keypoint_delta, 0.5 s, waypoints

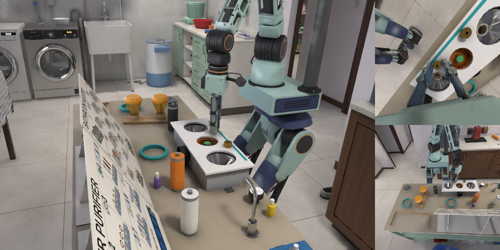R 101 443 991, 0 100 0, -29 0 -96, 31. Base. Camera 1361, 1 41 91, 100 -2 0

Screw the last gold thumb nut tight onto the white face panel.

R500500500460499496540499504 B500499500
